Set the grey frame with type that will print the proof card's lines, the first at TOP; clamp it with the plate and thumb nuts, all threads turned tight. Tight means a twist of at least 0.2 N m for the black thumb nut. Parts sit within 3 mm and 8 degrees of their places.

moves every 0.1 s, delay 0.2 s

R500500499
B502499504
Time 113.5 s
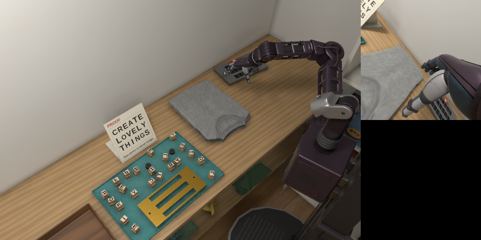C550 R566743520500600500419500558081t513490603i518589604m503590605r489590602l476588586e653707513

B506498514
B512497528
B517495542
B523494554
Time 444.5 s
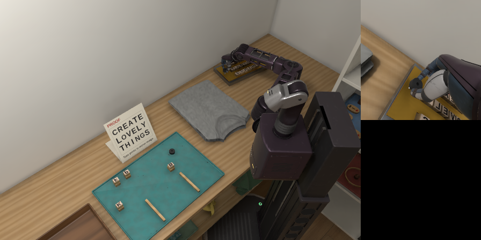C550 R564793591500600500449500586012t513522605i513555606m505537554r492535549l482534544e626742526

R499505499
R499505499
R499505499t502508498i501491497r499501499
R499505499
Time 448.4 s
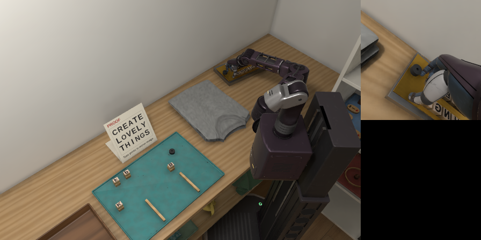C550 R571797586500600500449500586028t513513604i511570605m505537562r491534555l482533550e633743521

R479499493i502495500e491505506
R479500501
R484501509i501503500
R491501514i500506501
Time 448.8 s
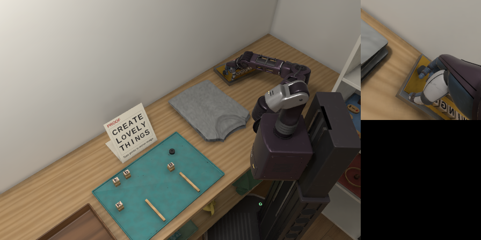C550 R568797582500600500450500586022t513513604i512560605m505537562r491534555l482533550e633743521

R499500515i499507501
R506500515i499509501
R514500512i498508500
R519500506i498505500
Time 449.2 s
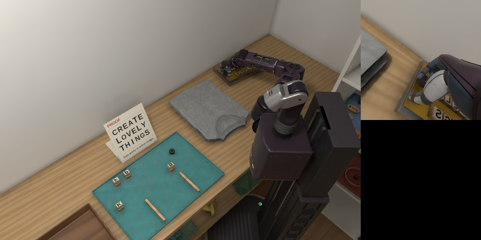C550 R563797585500600499449500586022t513513604i514559605m505537562r491534555l482533550e628744524

R518499497i498500500
R513499489
R506499485i499496500
R499499483i500496500
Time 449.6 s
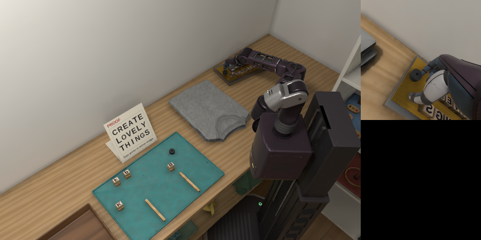C550 R569797589500600499449500586027t513514604i513570605m505537562r491534555l482533550e630743523

R492499484i501493500
R485499486i502492499
R478500492
R478501501i501500500e488503509
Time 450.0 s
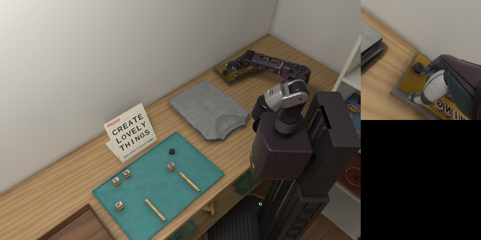C550 R572797584500600500450500587027t513513604i511568605m505537562r491534555l482533550e634743520

R485501509e486504510
R492500514i500505501
R500500516i500506501
R505499515i499507501
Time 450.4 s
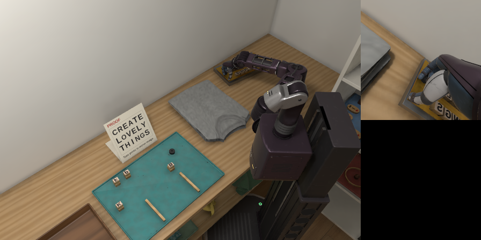C550 R564797583500600500449500586022t513513604i513559604m505537562r491534555l482533550e630744523

R508500511i498508501
R506500505i498504500
Ri498501500
Ri499499500
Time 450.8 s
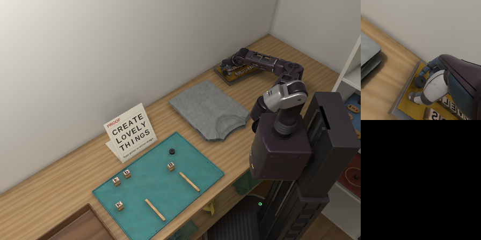C550 R565797588500600499449500586026t513514604i514567606m505537562r491534555l482533550e627743524

hold
R502499499i500497499
R509500500501500500500
R514500497i501497499
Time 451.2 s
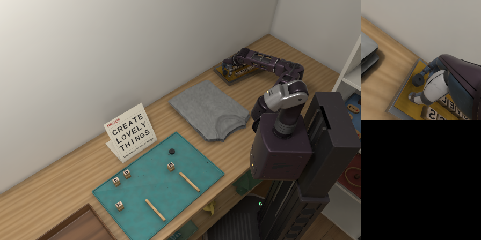C550 R566797589500600500449500586026t513513604i512568606m505537562r491534555l482533550e628743524

R515499492i501496500
R510499487i501494500
R503499483
R495500482i501492500
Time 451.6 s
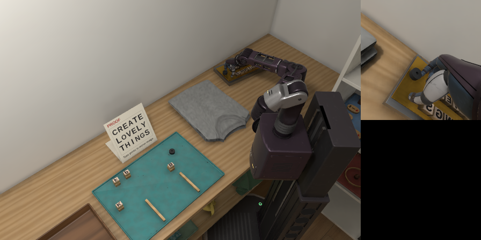C550 R569797589500600500449499586027t513513604i512569605m505537562r491534555l482533550e631743522

R488499484
R482500490i502496500e494504504
R480500498e489505508
R483500506i500502500
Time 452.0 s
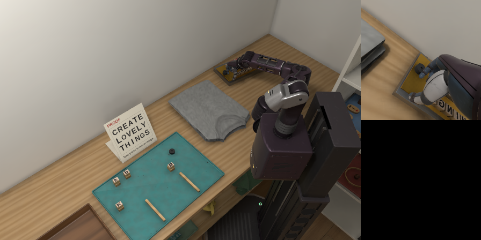C550 R570797582500600501450499586023t513513604i512561605m505537562r491534555l482533550e634743520

R489500511i500504501
R496499514i499506501
R503500516i499508501
R510500514i498508500
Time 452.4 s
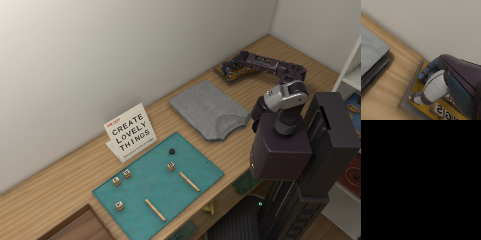C550 R564797583500600500449500586021t513513604i514558604m505537562r491534555l482533550e630744523

R517500509i498507500
R519500501i498502500
R517499493i498499500
R510499487i499497500
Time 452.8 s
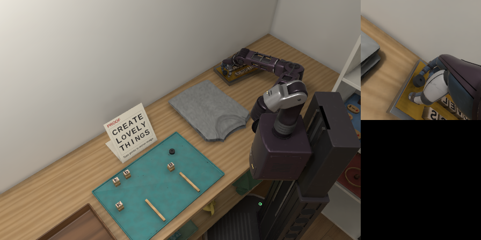C550 R566797589500600500449500586027t513514604i513569605m505537562r491534555l482533550e628744524

R503500483i500495500
R496500483i501495500
R488500485i502493500
R481499489i502492500e494504504
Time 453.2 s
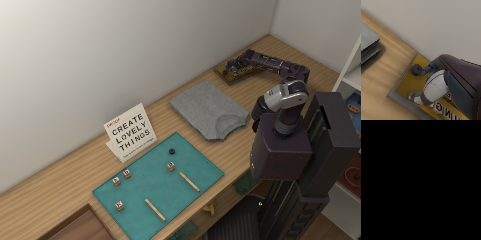C550 R571797585500600501449499586028t513513604i510571605m505537562r491534555l482533550e633743520

R477500496i502497500e489504508
R481501505e486503510
R488501512i501503500
R496499515i500505500
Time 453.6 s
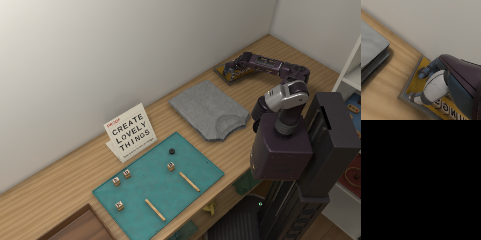C550 R567797581500600501449499586023t513513604i513561605m505537562r491534555l482533550e632744521

R503499515i499505500
R510499513i498506501
R517500509i498505501
R519500501i498501500
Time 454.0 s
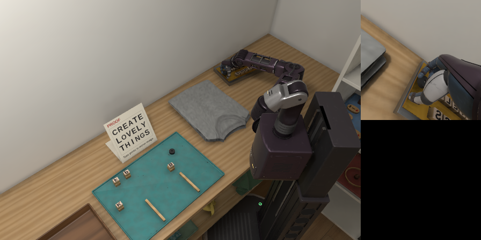C550 R563797586499600500449500586023t513514604i515562605m505537562r491534555l482533550e628744524

R517500493
R510499486i499497500
R503499483i500495500
R495499483i501493500
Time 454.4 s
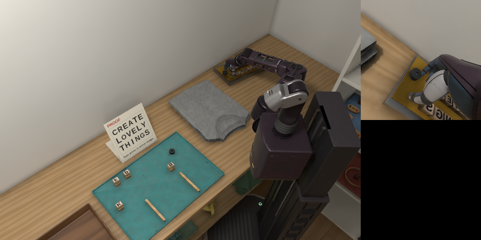C550 R570797588500600500449499586027t513514604i512570605m505537562r491534555l482533550e631743522

R488499485i502493500e499505500
R481499489
R478500496
R482501505i501502500
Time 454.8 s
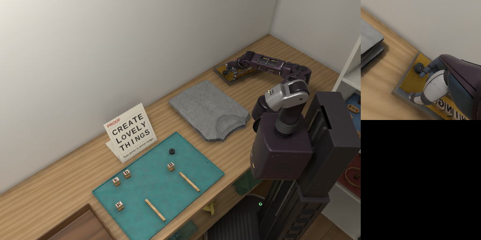C550 R571797583500600501450499587024t513513604i511563605m505537562r491534555l482533550e634744520

R489500512i501503500
R496499515i500503500
R503499515i499505500
R506500512i498506500
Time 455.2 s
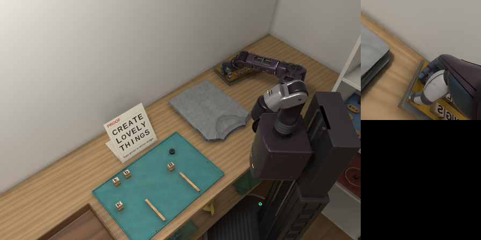C550 R564797584500600500449500586022t513513604i514560605m505537562r491534555l482533550e629744523

R507500507i498505500
Ri498502500
Ri499500500
R500499499i499498500
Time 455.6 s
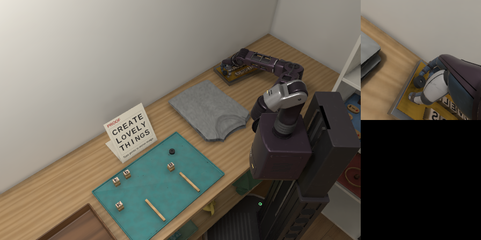C550 R565797588500600500449500586026t513514604i513567605m505537562r491534555l482533550e628744524

R501499499i500497500
R507500500i500496500
R513500500i500496500
R515500496i500495500
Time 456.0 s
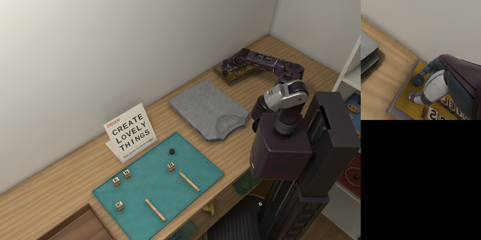C550 R565797589500600500449500586026t513513604i512568605m505537562r491534555l482533550e628744524

R513500490i500494500
R507499484i501495500
R500499482i501495500
R491499484
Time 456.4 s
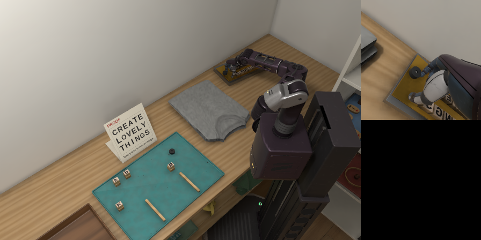C550 R571798588500600500449499586026t513513604i511567605m505537562r491534555l482533550e632744522

R485500488e497504502
R481500495e491506506
R481500501i502502500e488503509
R485500509i501504500e486501510
